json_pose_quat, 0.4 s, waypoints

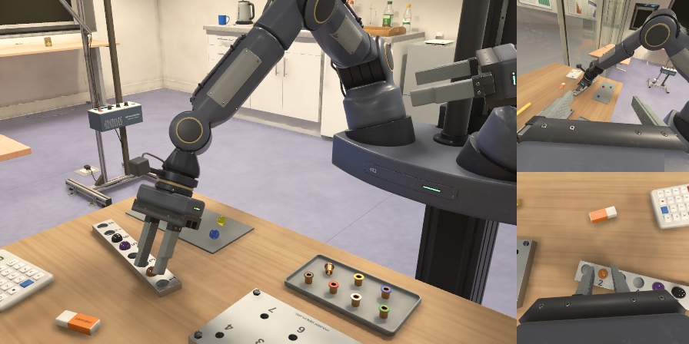R 697 -150 31, 52 13 -85, 25 -97 0, 31. L 396 124 319, 42 -87 -27, -89 -45 5, 110. Camera 997 433 447, -63 -68 -37, -73 68 0
{"right": {"position": [0.697, -0.150, 0.031], "rotation": [0.034, -0.953, -0.123, -0.275], "gripper": 0.031}, "left": {"position": [0.396, 0.124, 0.319], "rotation": [0.332, 0.686, -0.408, 0.502], "gripper": 0.110}}

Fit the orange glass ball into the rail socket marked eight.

{"right": {"position": [0.697, -0.150, 0.029], "gripper": 0.000}, "left": {"position": [0.396, 0.124, 0.318], "rotation": [0.332, 0.686, -0.408, 0.503]}}
